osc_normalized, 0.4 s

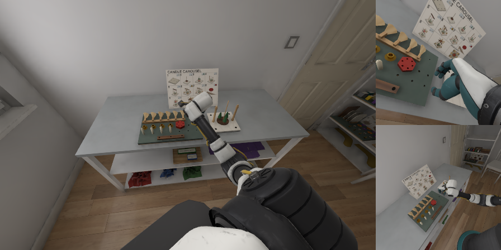R 506 -442 149, 0 -1 -100, 81 -59 1, 33, tips 14 23 124, 24 70 125, 7 71 126, -10 41 66, -21 39 60. Base. Head -36 45. Camera 71 -53 683, 56 -41 -72, -59 -81 1

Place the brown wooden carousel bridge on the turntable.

[0.147, 0.570, -0.363, 0.007, -0.001, 0.146, 0.32, 0.000, 0.000, 0.000, 0.000, 0.000, 0.000, 0.000, 0.000, 0.000, 0.000, 0.000, 0.000, 0.000, 0.000, 0.000, 0.000, 0.000, 0.000, 0.000, 0.000]
